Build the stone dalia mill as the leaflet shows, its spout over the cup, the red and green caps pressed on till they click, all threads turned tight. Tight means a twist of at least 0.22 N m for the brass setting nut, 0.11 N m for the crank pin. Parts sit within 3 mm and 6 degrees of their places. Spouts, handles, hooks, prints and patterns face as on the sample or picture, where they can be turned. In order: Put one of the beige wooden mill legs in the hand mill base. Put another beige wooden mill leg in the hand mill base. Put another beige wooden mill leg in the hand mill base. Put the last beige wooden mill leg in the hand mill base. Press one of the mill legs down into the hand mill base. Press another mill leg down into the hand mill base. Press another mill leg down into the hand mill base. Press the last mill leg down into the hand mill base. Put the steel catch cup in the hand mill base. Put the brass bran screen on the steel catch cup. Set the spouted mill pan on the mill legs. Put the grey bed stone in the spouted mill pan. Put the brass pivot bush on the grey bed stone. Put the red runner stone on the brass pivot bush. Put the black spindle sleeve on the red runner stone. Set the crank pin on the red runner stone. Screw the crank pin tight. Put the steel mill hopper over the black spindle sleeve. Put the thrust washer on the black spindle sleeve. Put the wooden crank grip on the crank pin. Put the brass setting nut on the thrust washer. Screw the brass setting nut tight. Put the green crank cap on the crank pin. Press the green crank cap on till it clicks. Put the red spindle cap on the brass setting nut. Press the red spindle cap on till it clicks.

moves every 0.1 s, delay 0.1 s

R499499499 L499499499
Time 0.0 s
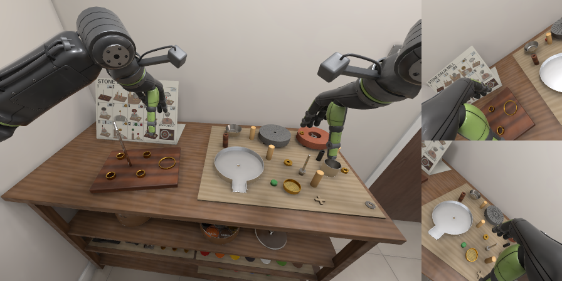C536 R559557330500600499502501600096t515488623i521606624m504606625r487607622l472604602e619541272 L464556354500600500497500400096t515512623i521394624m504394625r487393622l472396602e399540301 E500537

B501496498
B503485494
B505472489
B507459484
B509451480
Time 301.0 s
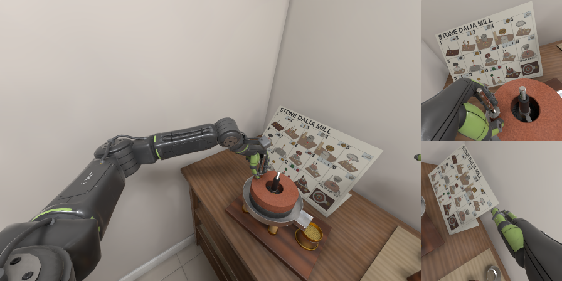C535 R616574303499600499540501592030t556604574i527644596m504654602r482645597l460623585e625561216 L543609357523595478432500427024t519472624i523433625m505434624r490457556l478458551e439574336 E528536

Lm500501499
L499499500500500500500
Lt496498500i501504500m501502501r500503510l501502509
L499499499500501500500t496498501
L499499499i500504501
L499499499500502500500t500496499i499502499
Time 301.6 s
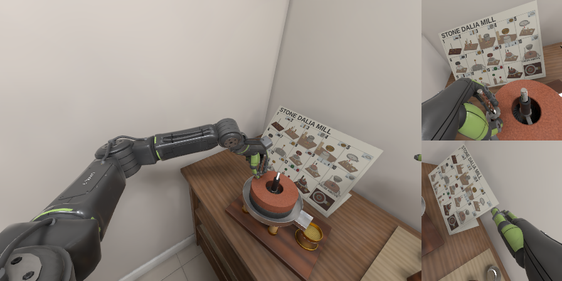C535 R616574303499600499540501592030t556604574i527644596m504654602r482645597l460623585e625561216 L543609357523595478432500427021t516471624i524435625m506436625r490460563l479461557e439575336 E528536

Lt502482494i498509497m500507497r500500498l500500498
L499499499500502500500t504470487i498515494m499513494r500500497
L499499499t504468485i498517493m499515492
L499499499500502499500t504467485i497519493m499516493r500500497l501500497
L500498500500510499500r500500497e501496501
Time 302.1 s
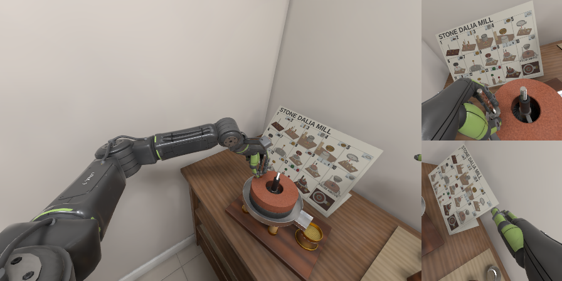C535 R616574303499600499540501592030t556604574i527644596m504654602r482645597l460623585e625561216 L543610357522595478430500429016t516468623i524436625m506437624r490460563l479461557e439575336 E528536

L500499500500525500500
L501499500500532500500t504468485r500500497l500500498
L500498499499522499500
Lt499467485m500511495r500499497l500500498
hold
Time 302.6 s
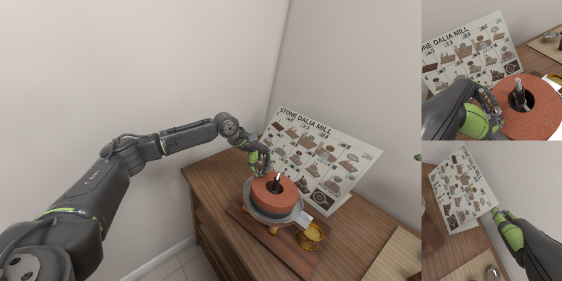C536 R616574303499600499540501592030t556604574i527644596m504654602r482645597l460623585e625561216 L543610357514595471410500457015t522468624i523436625m505441623r490460559l479460554e442574336 E528536

Lt496467484m501509496l500499498
L500498496500503501500
L501498495500514501500r499499499
L502497494500522500500
L501497493500517500500t494468485l500499499
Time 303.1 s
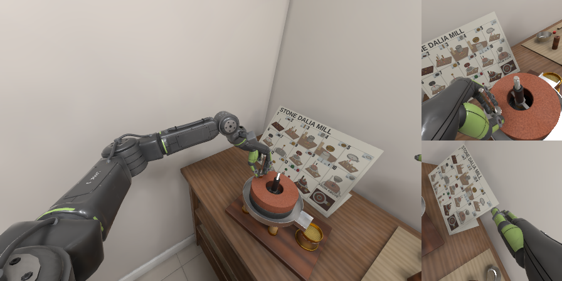C536 R616574303499600499540501592030t556604574i527644596m504654602r482645597l460623585e625561215 L543610357511595470406500465015t522468624i522436625m506441623r490459557l479460552e444574336 E528536

Lt492468485r500499499
L500497493499503500500
hold
Lt490468484m500509497r500499500
Ri500499501
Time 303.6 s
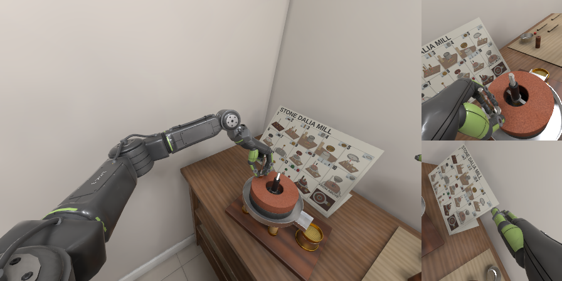C536 R616574302499600499540501592030t556604574i527644596m504654602r482645597l460623585e625561215 L543610357508595469402501479014t524468624i523436625m505441622r490458556l478459551e447575336 E528536

Rt512490506i499494507m500497503r500497502
Rt523464522i498485515m501485512r501471519l501491508 Lt489468484
Rt512435540i497471523m502469520r504421516l507455519 L500497494
Rt476413544i498470520m502464518r507402478l516423499
Rt445417530i499479512m501468511r507428450l517430470 Lt488468484
Rt446444511i499488505r504472453l507459460
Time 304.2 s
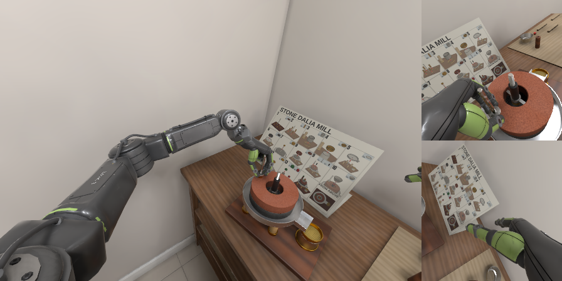C536 R616574303499600499540501592061t571545612i524618619m506625621r486568614l472579603e625561215 L543610357508595469402501479014t523467624i523436625m504441623r490457556l478459551e447575336 E528536

Rt471471499r501497479l505490473
Ri500498501r500500494l504500492 Lt487468484i499519493
Rt494496499l502501496
R501500498t494500500i500497502m500499500l502501497 Lt503482493i499514495m501506497
R504504497t495507502i500493502m500496500r500500499 Lt506509505i500494502m499500500
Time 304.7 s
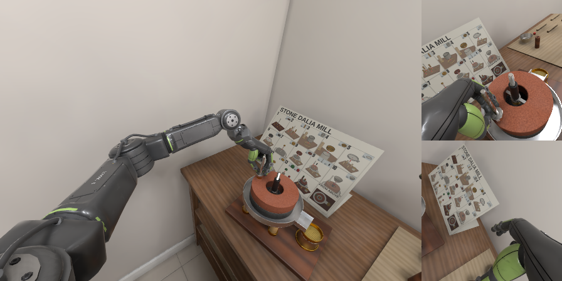C536 R616574303499600499540501592096t518488623i524606624m506607625r490540566l479539562e625561215 L543609356507595468402501480000t504449615i523448621m506442623r490457556l478459551e448575336 E528536

R509511498t498502500i500499500m500499500r500500501 L498498499t506519508i501484505m499498500
R518521498t500510502i500498500m500495500r500500499l500500498 Lt504520506i500483504m499496500
R527529497t500498500i500505499m500499500r500500501l500500499 L497497500t505522505i499488501m499494500
R532535494 L496491498t506530505i500490500m500488501r500500503l500501501
R534537493l500500501 L496483497t508531504m501489501r500500504l500502505
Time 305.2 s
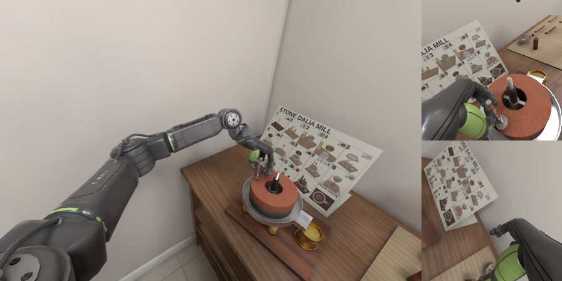C536 R626585302499600499540501592091t515494625i523599626m506602625r490540566l479539559e625566208 L544608356507595469402501480014t509462620i523430625m504436624r490457556l478459551e448574337 E528536

R534538493500499499500 L497469497t511528503i501497500m502492501r500501504l500501504
R535539494 L498456499t505508501r500502506l501501506e504478504
R536540495 L498449501t500495501e505473504
R535539496501499500500 L495449502500499501500t497490500r500500502l501501504
R534538495 L488458503501496501500r500500502l500500502
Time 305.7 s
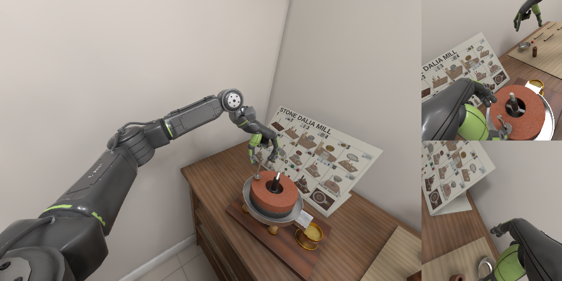C535 R646607299499600499539501592096t515491624i523601626m506603625r490540567l479539560e624571203 L543588357507595469402500480046t517486625i524426625m506426625r490459564l479461558e449563339 E528536

R534538495 L480469504503493501500t499496500
R534538495 L472479506505488502500
R531536495 L468487507506485503500r500501501
R523535496500500499500 L465493508507483503500
R514532498 L462495509507483503500
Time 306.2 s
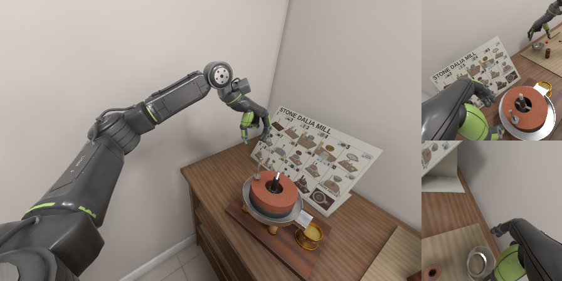C535 R664628296499600500538501592096t515491624i523601626m506603625r490540567l479539560e623578206 L531575360509597478408499461040t515481625i524426625m506426625r490459566l478461559e435557338 E528536

R506524499e498507508 L461495509506483504500e467492491
R501515499 L461496509506483504500
R499506499 L461496509506483505500
L461496509505483506500
L462496509505483506500
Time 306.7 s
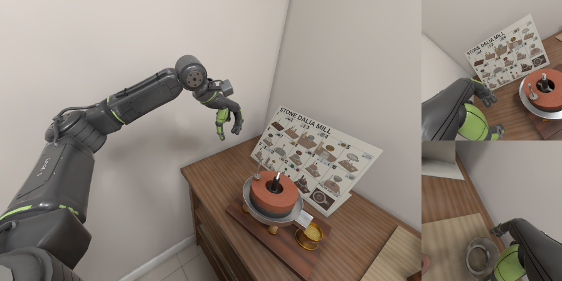C535 R667638296500600500538500592096t515491624i523601626m506603625r490540567l479539560e622580208 L512574366507599491423500436040t515481625i524426625m506426625r490460566l478461559e422554334 E528536

L465496509505484505500
L473497506504488504500
L482498504503492503500
L491499502501496502500
L497499500
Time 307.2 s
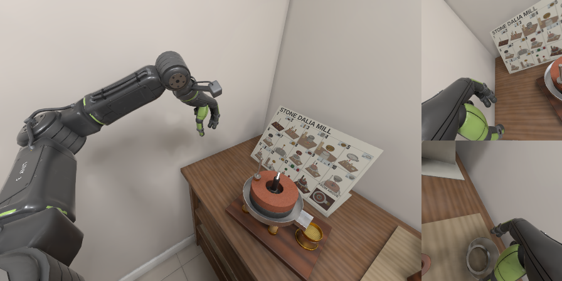C535 R667638296500600500538500592096t515491624i523601626m506603625r490540567l479539560e623580208 L496572371500600501443501418040t515481625i524426625m506426625r490460566l478461559e414552330 E528536

hold
hold
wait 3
R500498499
L498499499
hold
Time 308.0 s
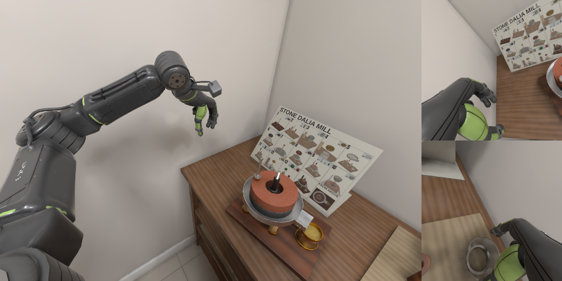C535 R667638296500600500538500592096t515491624i523601626m506603625r490540567l479539560e623580208 L496572371500600500443500418040t515481625i524426625m506426625r490460566l478461559e413552330 E528536

hold
R499500499 L499499499
R499505499
R500511498501499500500
R500514498
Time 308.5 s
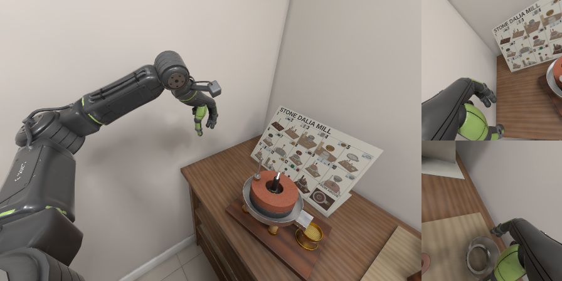C535 R668639296500600500538500593096t515491624i523601626m506603625r490540567l479539560e622581208 L496572371500600500443500418040t515481625i524426625m506426625r490460566l478461559e413552330 E528536

R500513499
R499508499
hold
hold
hold
Rt500508501i500497500m500494500
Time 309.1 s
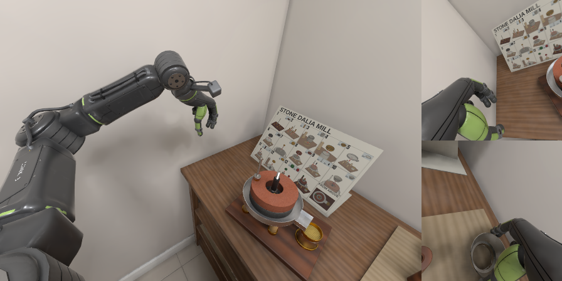C535 R668644295500600501537500593096t515491624i523601626m506603625r490540567l479539560e622583209 L496572371500600500443500418040t515481625i524426625m506426625r490460566l478461559e413552330 E528536

Ri500491500m500488500
hold
Rt500504500i501505499m500495500
Rt500499500
Rt500513501i500496500m500494499r500500498l500500499
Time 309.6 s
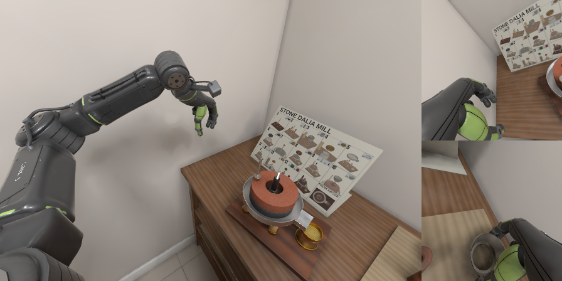C535 R668644295500600500537500593082t515499625i524599626m506592625r490540567l479539560e622583209 L496572371500600500443500418040t515481625i524426625m506426625r490460566l478461559e413552330 E528536

Rt501528500i499483502m500486499r500500497l501500497
Rt502539497i499479501m500481498
Rm500480497r500500497
Rt501537496i499484500m500479497r500500497l501500498
Rr500500497l500500498
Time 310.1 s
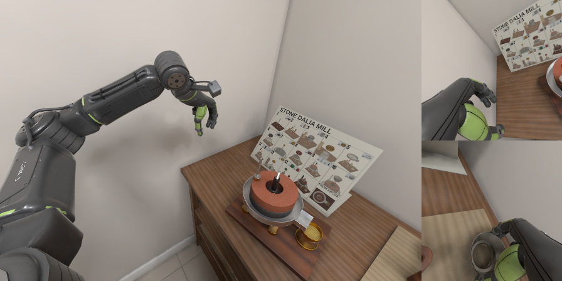C535 R668644295500600501537500593073t516503625i524592627m506591625r490540562l479539556e622583209 L496572371500600500443500418040t515481625i524426625m506426625r490460566l478461559e413552330 E528536

Rt501536496m500480497r500500497l500500498
Rt501534496i499487500m500481497r500500497l500500498
R499497500t501532497i499488500m500482497l500501498
R499492500t501529498i499489501m500483498r500501497l500501498
R497484500t500526498i499491501m500484498l500501498
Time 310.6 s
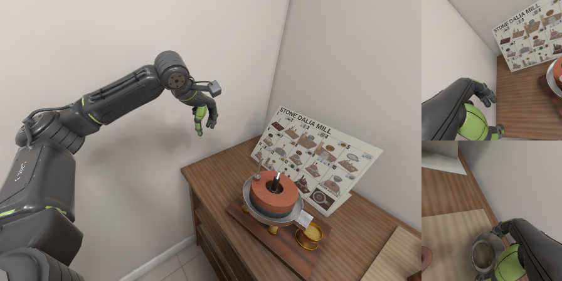C535 R668644295500600500537500593073t516504625i524592626m506591625r490540559l479540553e622583209 L496572371500600500443500418040t515481625i524426625m506426625r490460566l478461559e413552330 E528536

R491472502t500523499i499492501m500486499
R482465506t500521500r499501499l500501499
R469466512t500520500i500493501m500487499l500501499
R459471516t499519500r499501499
R454474518t500521500r500502499
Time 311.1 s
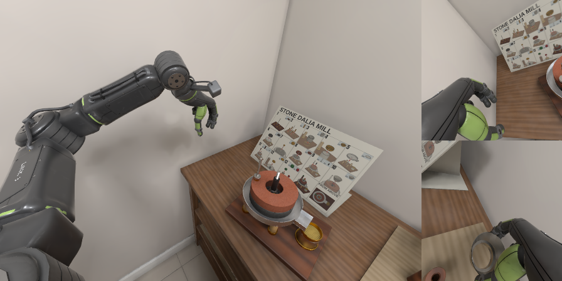C535 R658629300500600501537499593074t516503625i524593626m506591625r490541557l478541551e623578206 L496572371500600500443500418040t515481625i524426625m506426625r490460566l478461559e413552330 E528536

R453474519t500523499i499491501m500486498e501494508
R453474519t500524499m500485498
R453474518t500525499
R453475518t500524499
R453474518
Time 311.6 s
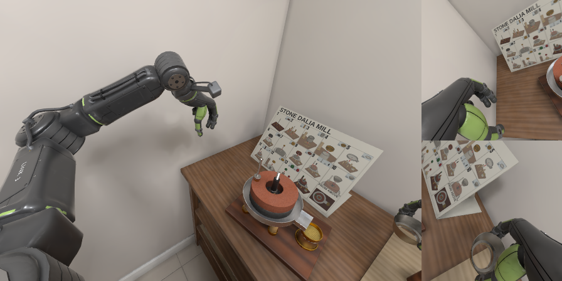C535 R631615311500600500537500593074t515503625i524593626m506591625r490543556l478542551e623576212 L496573371500600500443500418040t515481625i524426625m506426625r490460566l478461559e413552330 E528536

R453473518t500523499
R454474518
R454474518
R454474518e492494536
R453474518e490491538
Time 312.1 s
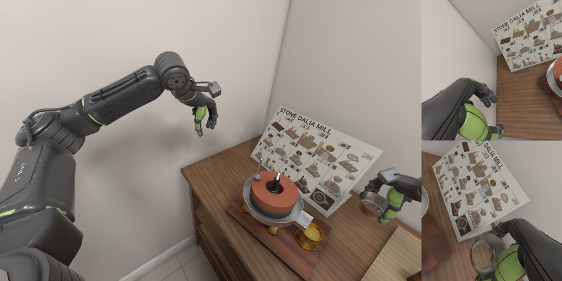C535 R609603321500600500537500593073t515503625i524593626m506591625r490543556l478542551e622576225 L496573371500600500443500418040t515481625i524426625m506426625r490460566l478461559e413552330 E528536

R454475517e487491539
R454474517t500522500i500492501m500486499e485490538
R454474517e482488539
R454474518e478485541
R454475518t500524499i499491500
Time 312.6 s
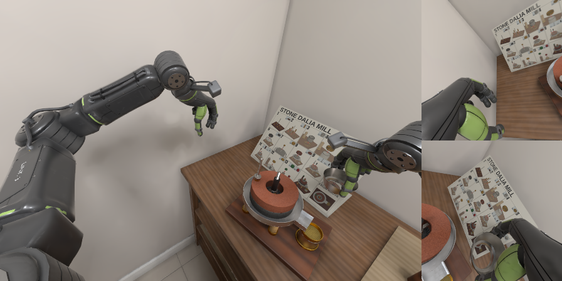C535 R584590331500600500537500593074t515503625i524593626m506591625r490543556l478542551e615570245 L496572371500600500443500418040t515481625i524426625m506426625r490460566l478461559e414552329 E528536

R454476517t500526499i499489501m500484498
R452479517t500528498
R452486516501501500500t500526499
R452496515i499490501e469486528
R465518511e482494515
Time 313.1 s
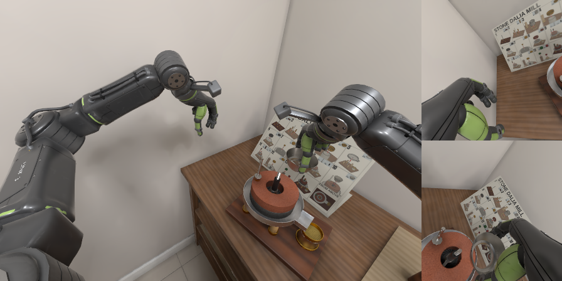C536 R557581342500600500538500593073t515503625i524593626m506591625r490543556l478542551e597561268 L496573371500600500443500418040t515481625i524426625m506426625r490460566l478461559e414552329 E528536

R480538506e492511505
R493548501e498525499
R499544499e500526496
R502533498e501518496
R501520498
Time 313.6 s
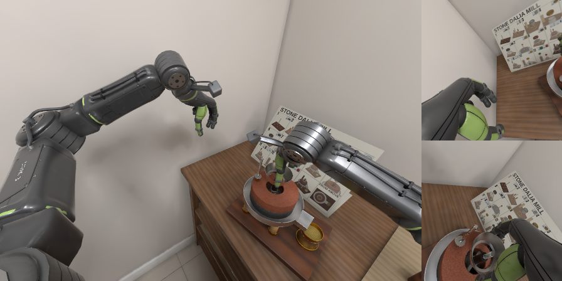C536 R551602344500600500538500593073t515503625i524593626m506591625r490543556l478542551e596570268 L496573371500600500443500418040t515481625i524426625m506426625r490460566l478461559e414552329 E528536

R500508498
hold
hold
hold
R501499499
hold
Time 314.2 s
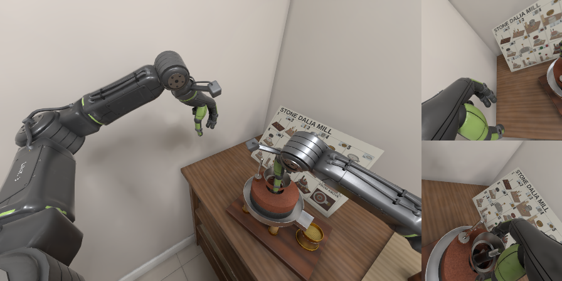C536 R551604344500600501538500593073t515503625i524593626m506591625r490543556l478542551e596571267 L496573371500600500443500418040t515481625i524426625m506426625r490460566l478461559e414552329 E528536

R501501498499500499500
R501503497498500498500
R501505497498500498500
R501506498
R501507498500500499500
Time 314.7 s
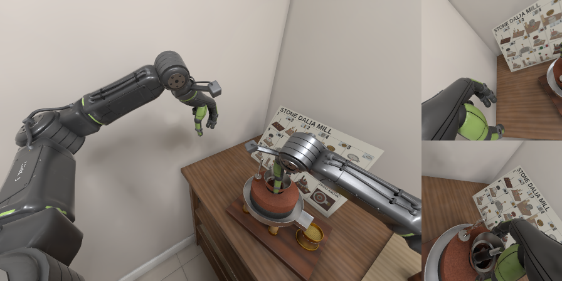C536 R552606344502600498538501593073t515503625i524593626m506591625r490543556l478542551e596571268 L496573371500600500443500418040t515481625i524426625m506426625r490460566l478461559e414552329 E528536

R501506498
R501504498
hold
hold
R500499499t501519500i500492501m500488499
Rt500506500i500497500m500496500
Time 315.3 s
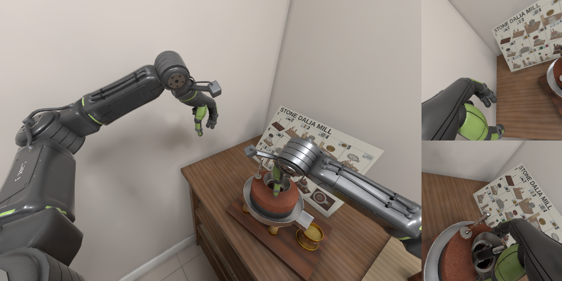C536 R552609344502600498538501593073t515503625i524593626m506591625r490543556l478542551e596573267 L496573371500600500443500418040t515481625i524426625m506426625r490460566l478461559e414552329 E528536

R500498499t500499500i500501500m500501500
R500497498t500497500i500503500m500503500
R500491498t500496500i500505500m500505500
R503485498t500491500i499507500m500512500r500498504l500499504
R514482494t500491499i500507499m500512500r500499503l500499503
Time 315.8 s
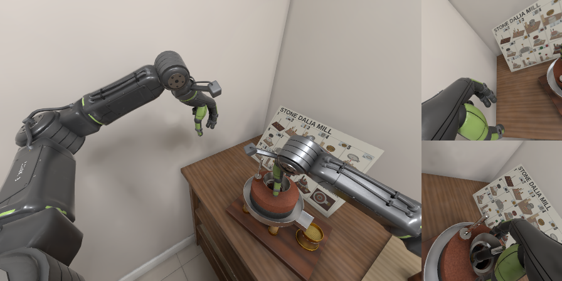C536 R552606344503600498538501593086t515497625i524599626m506598626r490543557l478541552e596571268 L496573371500600500443500418040t515481625i524426625m506426625r490460566l478461559e414552329 E528536

R527484489t500494499i500504499m500507499r500498507l501498506
R539495487m500501500r500500504l500499503
R545510486m500498500r500500504l500500503
R545524489r500500502l500500502e524509472
R540532492r500500502
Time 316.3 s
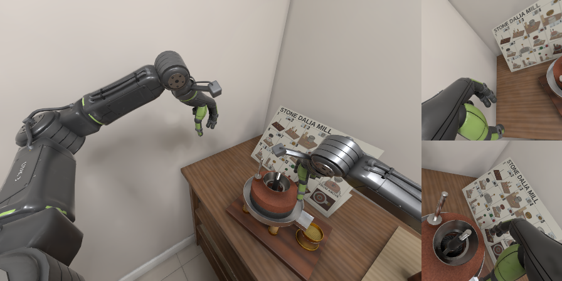C535 R571607338503600498538501593096t515491624i524603625m506604625r490541564l478540557e607572256 L496572371500600500443500418040t515481625i524426625m506426625r490460566l478461559e414552330 E528536

R535534494
R531531494r500500502l501500501
R523522496r500499501
R514513497500500500500r500499501
R507505498
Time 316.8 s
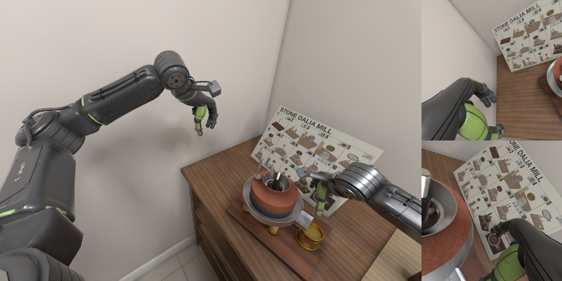C535 R585621336502600498538501593096t515491624i524603625m506603625r490540566l479539559e612578246 L496572371500600500443500418040t515481625i524426625m506426625r490460566l478461559e413552329 E528536

hold
hold
hold
B499498497
B495493490
B490486478
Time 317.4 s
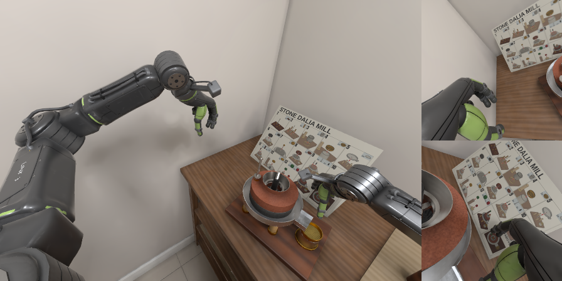C536 R586622336503600498538501593096t515491624i524603625m506603625r490540566l479539559e613578246 L496573371500600500443500418040t515481625i524426625m506426625r490460566l478461559e413552329 E528536

B485479467
B480472456
B476466447
L501498497 B472461438
B468458431
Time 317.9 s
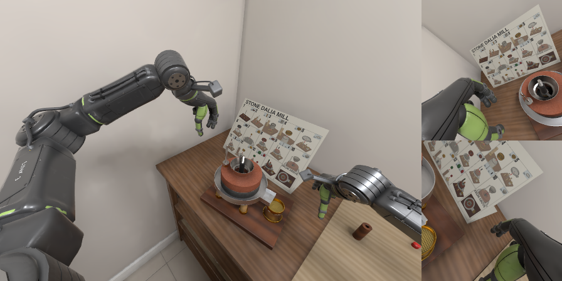C536 R586622335502600498538501593096t515491624i524603625m506603625r490540566l479539559e613578244 L496572370500600500443500418040t515481625i524426625m506426625r490460566l478461559e414552329 E528536

B466455427
B464453423
B463452421
B463452421
B464453423
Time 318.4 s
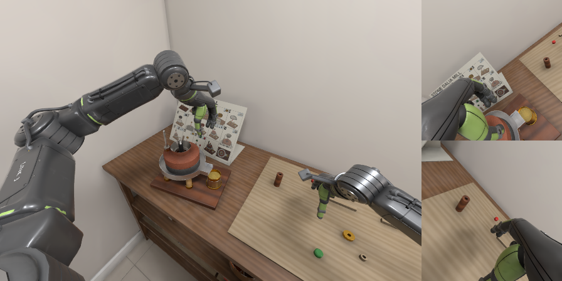C536 R586622335502600498538501593096t515491624i524603625m506603625r490540566l479539559e610578252 L496572370500600500443500418040t515481625i524426625m506426625r490460566l478461559e408552329 E528536

B466455427
B469459433
B473463440
B476467447
B481473457
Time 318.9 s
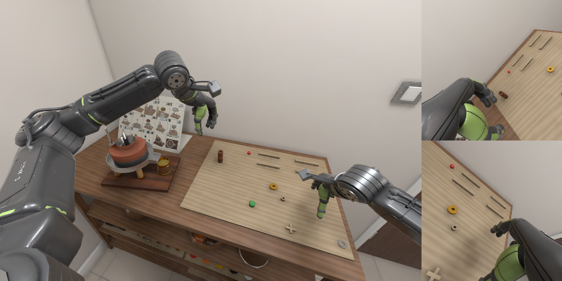C535 R586622336502600498538501593096t515491624i524603625m506603625r490540566l479539559e610579251 L496572371499600500443500418040t515481625i524426625m506426625r490460566l478461559e410552330 E528536

B485480467
B491487479
B496494490
hold
hold
